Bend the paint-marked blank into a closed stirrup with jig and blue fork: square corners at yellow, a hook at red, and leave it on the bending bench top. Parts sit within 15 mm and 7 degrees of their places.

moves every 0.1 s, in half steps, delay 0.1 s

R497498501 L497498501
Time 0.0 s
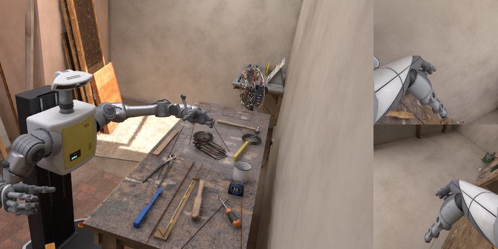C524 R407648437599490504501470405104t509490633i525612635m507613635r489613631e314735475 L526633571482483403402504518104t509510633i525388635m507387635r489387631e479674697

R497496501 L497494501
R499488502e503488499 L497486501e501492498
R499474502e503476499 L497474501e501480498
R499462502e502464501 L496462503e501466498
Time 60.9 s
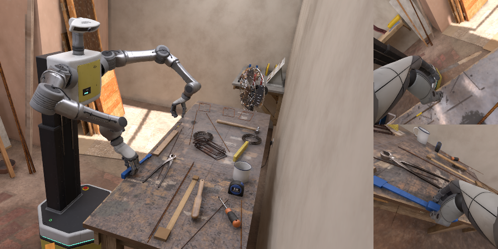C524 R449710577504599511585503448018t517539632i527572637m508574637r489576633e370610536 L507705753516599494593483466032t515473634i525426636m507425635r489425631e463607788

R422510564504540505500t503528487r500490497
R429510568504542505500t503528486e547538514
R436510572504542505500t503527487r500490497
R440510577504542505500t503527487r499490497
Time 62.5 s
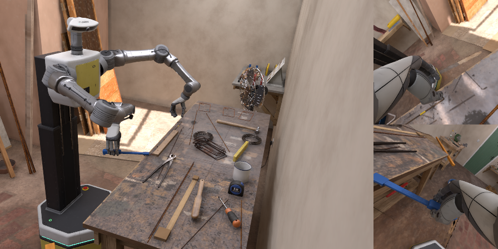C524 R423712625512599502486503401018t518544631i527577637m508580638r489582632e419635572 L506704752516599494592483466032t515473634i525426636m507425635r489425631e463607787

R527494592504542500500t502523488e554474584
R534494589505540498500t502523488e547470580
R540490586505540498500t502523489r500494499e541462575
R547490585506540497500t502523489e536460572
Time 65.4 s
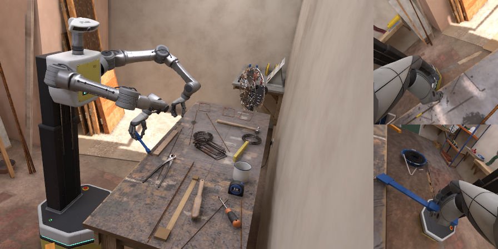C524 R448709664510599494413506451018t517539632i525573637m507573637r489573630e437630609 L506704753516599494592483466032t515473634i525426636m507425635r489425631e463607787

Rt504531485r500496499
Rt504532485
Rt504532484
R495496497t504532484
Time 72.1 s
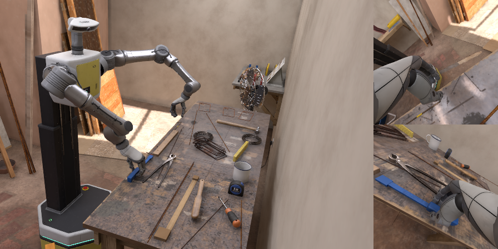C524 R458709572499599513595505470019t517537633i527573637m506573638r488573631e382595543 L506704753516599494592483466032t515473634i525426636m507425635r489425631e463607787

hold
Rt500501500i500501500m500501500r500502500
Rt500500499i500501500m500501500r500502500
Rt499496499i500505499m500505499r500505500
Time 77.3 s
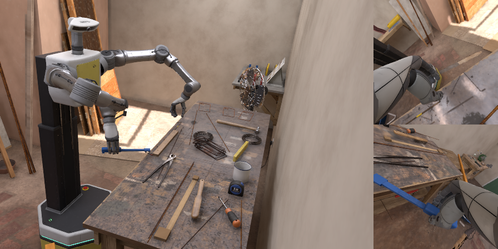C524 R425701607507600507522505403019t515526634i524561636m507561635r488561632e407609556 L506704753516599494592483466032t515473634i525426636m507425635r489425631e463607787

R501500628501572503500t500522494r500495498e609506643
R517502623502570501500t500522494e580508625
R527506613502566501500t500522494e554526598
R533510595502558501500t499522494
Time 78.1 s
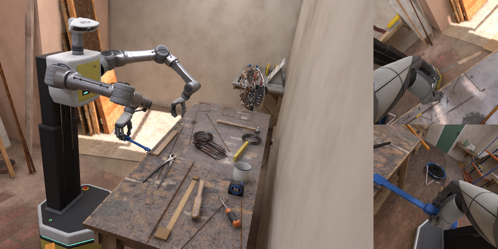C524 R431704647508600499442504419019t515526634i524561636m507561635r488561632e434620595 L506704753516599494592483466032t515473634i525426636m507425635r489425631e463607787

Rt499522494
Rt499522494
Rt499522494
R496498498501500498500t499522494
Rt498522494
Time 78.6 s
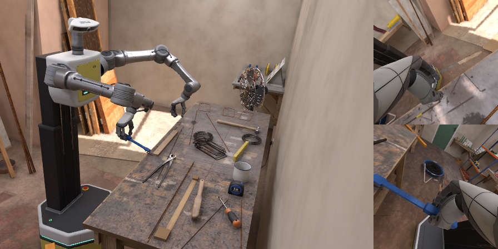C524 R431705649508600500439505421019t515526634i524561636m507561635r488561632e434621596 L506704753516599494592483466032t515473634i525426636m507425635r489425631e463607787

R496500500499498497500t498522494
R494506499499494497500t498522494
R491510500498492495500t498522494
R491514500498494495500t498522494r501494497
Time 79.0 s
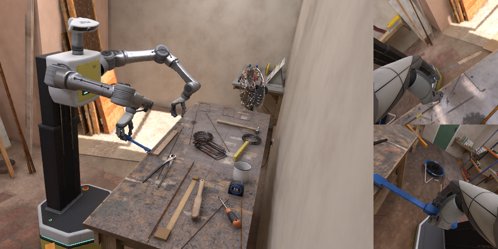C524 R431705649510600500440505420019t515526634i524561636m507561635r488561632e434621597 L506704753516599494592483466032t515473634i525426636m507425635r489425631e463607787

R493514501499496497500t498522494
R496512500t498522494r500495498
R497508501t498522494r500496498
R499506502t498522494i499488495
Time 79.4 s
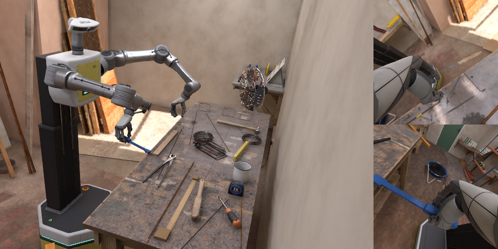C524 R430709649511599499443506418019t515526634i524561636m507561635r489560631e435623598 L506704753516599494592483466032t515473634i525426636m507425635r489425631e463607787

R502502501t497522494
R503500499t497522494
Rt497522494
R499498497t497522494
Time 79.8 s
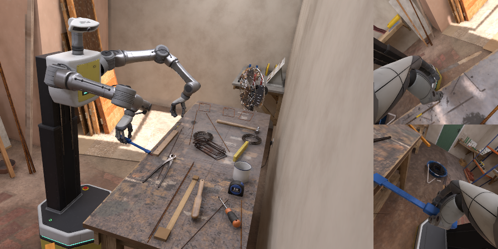C524 R431710650511599499443506418019t515526634i525561636m507561635r489560631e435624599 L506704753516599494592483466032t515473634i525426636m507425635r489425631e463607787

R499496497t497522494
Rt497522494
Rt497522494
Rt497522494
Rt497522494
Rt497522494
Rt499532489i497483492m499493497r500495498
Rt500537486i496480491m499492496r500494497
R498498499t500539485i495477490m499489496
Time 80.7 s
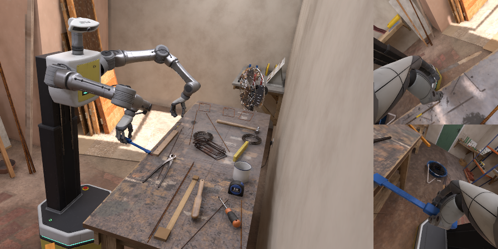C524 R431710649511599499443506418018t515526634i526561635m507561635r489560631e435624598 L506704753516599494592483466032t515473634i525426636m507425635r489425631e463607787

R502498501500502500500t500539485
R503498506500506500500t500539485
R508498514501510498500t500540485
R516498520501516498500t500540485r500495498
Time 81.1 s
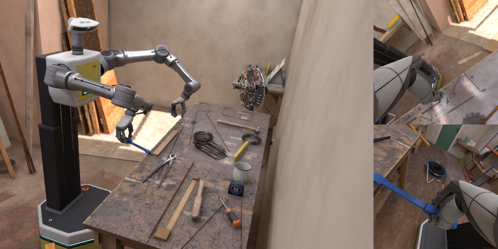C524 R432710650511599499441506419018t515526634i527560636m506560635r489560630e435624599 L506704753516599494592483466032t515473634i525426636m507425635r489425631e463607787

R521498525500520500500t500540485
R526496528500522500500t500540485
R534496534502524496500t504538484m500487493r500495498
R544496540502526496500t504535485i493473488m500483492
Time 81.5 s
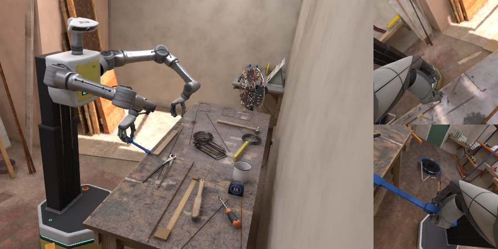C524 R434710653510599496431504428017t515531634i528564637m506566637r489566632e436626602 L506704753516598494592483466032t515473634i525426636m507425635r489425631e463607787

R551498544502528496500t504533486r500490496
R557498542503530495500t503532486r500489496
R557498538503532495500t503531486r500489496
R557496533503532495500t503531486r500490496
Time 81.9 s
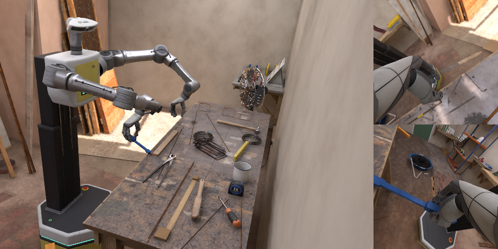C524 R440710660508599494419503441017t516536633i527569638m508570638r489571633e436629606 L505704753516598494592483466032t515473634i525426636m507425635r489425631e463607787

R559498530501532494500t503530486
R560498528502530492500t503530486r500490497
R560500524502528492500t503530487r500491497
R554500518503524495500t503530487
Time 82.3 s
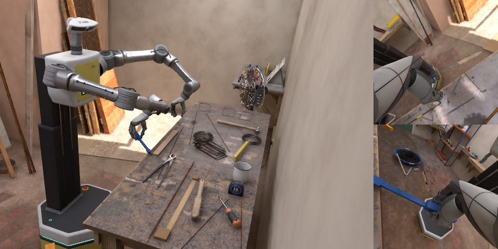C524 R448709665507599492409503459017t516536633i527569638m509571638r489572633e437631611 L505704753516598494592483466032t515473634i525426636m507425635r489425631e463607787

R545498513503518495500t503529487
R536496508502512492500t502526487i493464486r500489496
Rt502524488r500488496
Rt502523488r499487496
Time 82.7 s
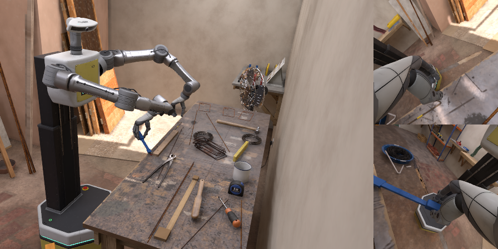C524 R453709667506599492404503471017t517542631i528575639m509577640r489580634e437633614 L505704753516598494592483466032t515473634i525426636m507425635r489425631e464607787

Rt502522489r499488496
Rt502522489r500489496
R520496504503500495500t502522489r500489497
R510496503503494495500t502522489r500491497
R496494498503486495500t502522489
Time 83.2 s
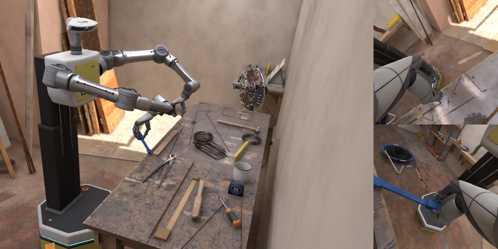C524 R453709667506599492404504471017t518543631i527576639m509578640r489581633e437633613 L505704753516598494592483466032t515473634i525426636m507425635r489425631e464607787

R482492495501480494500t502523489
R474490493500480496500t502524488m497473489
R470490493501480498500t503528487i495466486m497477490r500497500
R471492495500484500500t503530487i496469488m498481492r500497500
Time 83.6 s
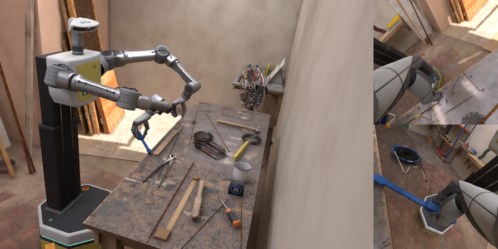C524 R451709666509599493409506460017t516536632i525569638m508570639r489573630e438630611 L507705754516599494593483466032t515473634i525426636m507425635r489425631e464607787

R481494497t504532486i496471488m499483493
Rt504533485r500497500
Rt504534485r500497500
Rt503534485
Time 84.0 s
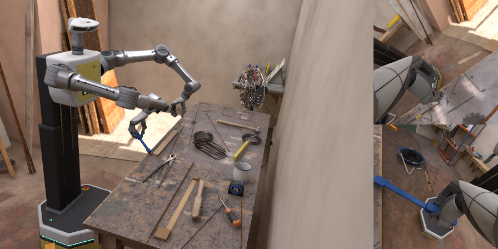C524 R447708666510599494411506454018t516534633i520567637m507568638r489570630e437629610 L506704753516598494592483466032t515473634i525426636m507425635r489425631e463607787

Rt503534485m499485494r500496499
Rt503535484i501473489
R495496497t503535484
Rt503534485
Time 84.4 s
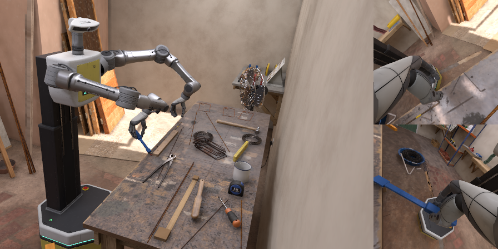C524 R447708665510599493412506454018t516533633i522567638m507568638r489568630e437629610 L506704753516599494592483466032t515473634i525426636m507425635r489425631e463607787

Rt503534485i499474490
Rt503534485
Rt503534485m499486494
Rt503532486i496477491m499487494
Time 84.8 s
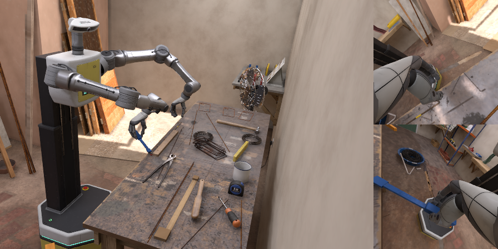C524 R447708665510599493411506454018t516533633i526566638m508567638r489568630e437629610 L506704753516599494592483466032t515473634i525426636m507425635r489425631e463607787

R498494499t502529488i496479492m499488495r499498500 L496502498
R498490499t502527489i497480493m499489495 L495506497
R498484499t502525491i497482494m499490496 L494514494
R496480498t502524491 L494518494
R493474496501496498500t502523492i496483495m499491497 L494522494
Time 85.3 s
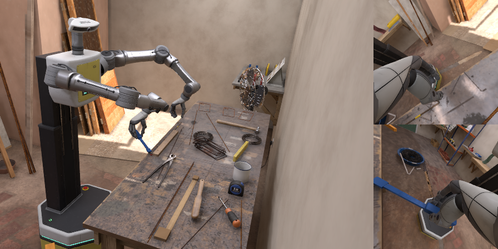C524 R447707665510599494411506454018t516532633i527566638m508567638r488568631e437629610 L506706753516599494593483466032t515473634i525426636m507425635r489425631e464608787

R489468492501492498500t502522492 L492522493499498497500
R470464475500480500500t502522493i497483495m499492497 L491520491
R450464457500464500500t502522493i497484495e497450469 L491516488
R427470433500446500500t502522493e494428460 L487508477500500500500
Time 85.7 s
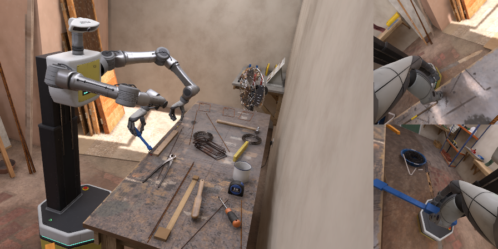C524 R445701663511599495415506448018t516532633i526566638m507567639r488568631e437624607 L505711752517598494593482467032t515473634i525426636m507425635r489425631e464610786

R415476413499432502500t502522492 L485502465
R417482398499426502500t502522492i498485495r501497499 L481502451
R428490386497424501500t502522493 L479502443
R446494377497422501500t502522493m500493497 L477502437t500501501
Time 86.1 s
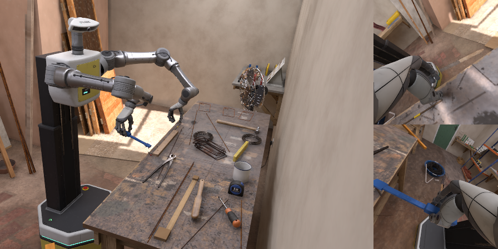C524 R430697647512599500445507417018t516532633i526566638m507567639r488568631e434611595 L502712746517598494593482467031t515472634i525426636m507425635r489425631e466611784

R462496370496422503500t502522492 L477502437
R480496366496422503500t502522492e428438397 L477502437t499503501
R496498366497424501500t502522492e409430391 L477504437t499505501
R515496367498422499500t502522492e379436379 L477504437
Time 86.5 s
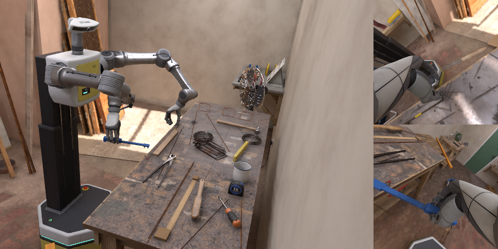C524 R422696622510599506497507400018t516532633i527566638m508567638r489568631e423601576 L498712734517598494593482467029t515470634i525426636m507425635r489425631e468612779

R532496370498422499500t502522493m499494498 L475504437t499506501
R550496375498422499500t503522493 L476502435t499507501
R566498383496424498500t503522493 L478502436
R583500397496426498500t503522493 L480502441
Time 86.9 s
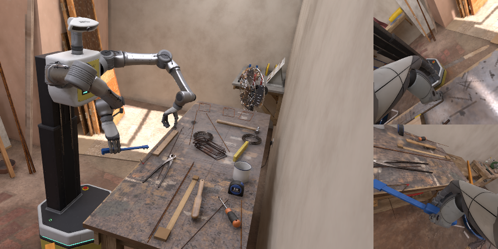C524 R428697597505599511549507413018t516532633i527566638m507567638r489568631e396588552 L494712722517598494593482467031t515473634i525426636m507425635r489425631e471612772

R596506411496428500500t503522493 L480502448
R604510427496432500500t503522492e472504485 L485502460
R603510440496440498500t503522492e498518492 L489502474
R583506456497454496500t503522493e508520498 Lt500501500
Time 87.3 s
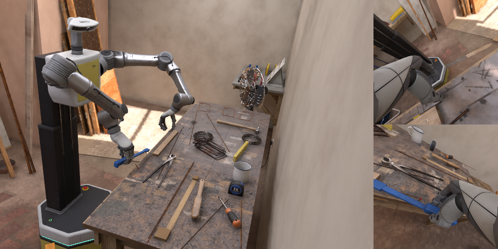C524 R446699579498599510585507448018t516532633i527566638m507567638r489568631e382584546 L491712711517598494593482467034t514476634i525426636m507425635r489425631e473614765

R557502470497468496500e512520500 L496502495e502502488
R528498486499484497500 Lt500500501
R510496494
Lt500499500
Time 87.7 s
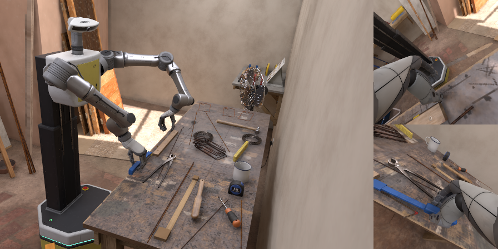C524 R459700572496600508595506470018t516532633i527566638m507567639r489568631e383587546 L490712709517598494593482467034t514476634i525426636m507425635r489425631e473613764

Lt500498500
Lt500498499
Lt500497499
R499498502
R500498504 Lt501497500
